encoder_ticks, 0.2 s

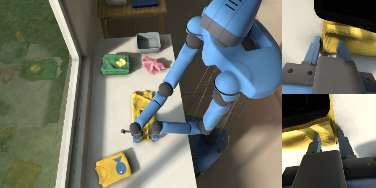R joints -36 46 34 -6 -86 -134, 555 103 18, -2 -14 -99, 16 98 -14, 40. L joints -10 0 105 8 -100 3, 440 121 17, 6 -15 -99, -16 -98 14, 40. Torso joints 668. Base. Camera 617 858 1676, -9 -56 -83, -97 22 -5
1639,2575,2434,1984,1068,525,40,1933,2046,3248,2138,909,2078,40,668,0,0,2048

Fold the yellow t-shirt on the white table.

1639,2582,2419,1984,1076,525,40,1935,2045,3245,2140,911,2076,40,668,0,0,2048
